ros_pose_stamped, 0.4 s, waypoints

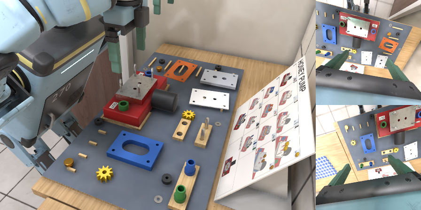R 418 -110 345, 0 0 -100, 0 100 0, 110. L 376 214 364, 0 0 -100, 0 100 0, 110. Base. Camera 685 -585 626, -30 73 -62, 92 39 1
right_pose: {position: {x: 0.4184, y: -0.1096, z: 0.3445}, orientation: {x: 0.000, y: 1.000, z: 0.000, w: 0.000}}
right_gripper: {position: 0.1100}
left_pose: {position: {x: 0.3764, y: 0.2141, z: 0.3644}, orientation: {x: 0.001, y: -1.000, z: 0.001, w: 0.000}}
left_gripper: {position: 0.1100}
base: {forward: 0.0000, left: 0.0000, turn_left: 0.000}

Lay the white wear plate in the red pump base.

right_pose: {position: {x: 0.4363, y: -0.0978, z: 0.3318}, orientation: {x: 0.000, y: 1.000, z: 0.000, w: 0.000}}
right_gripper: {position: 0.0700}
left_pose: {position: {x: 0.3932, y: 0.2158, z: 0.3488}, orientation: {x: 0.005, y: -1.000, z: 0.001, w: 0.000}}
base: {forward: 0.0002, left: 0.0002, turn_left: 0.000}
